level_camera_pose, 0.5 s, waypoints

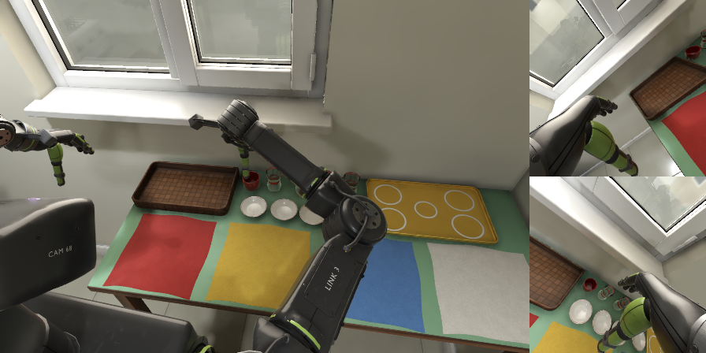R -61 572 628, 0 100 0, 21 0 98, 96, tips 15 -12 123, 21 106 124, 4 106 125, -13 107 122, -28 104 102. L -517 556 609, 0 100 0, -21 0 -98, 96, tips 15 12 123, 21 -106 124, 4 -106 125, -13 -107 122, -28 -104 102. Base. Camera 819, -3 71 70, 100 5 0
R485643407500600500521500598096t500500500i500500500m500500500r500500500l500500500 L371639402500600500479500402096t500500500i500500500m500500500r500500500l500500500 B500500500

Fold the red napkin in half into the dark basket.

B503535519
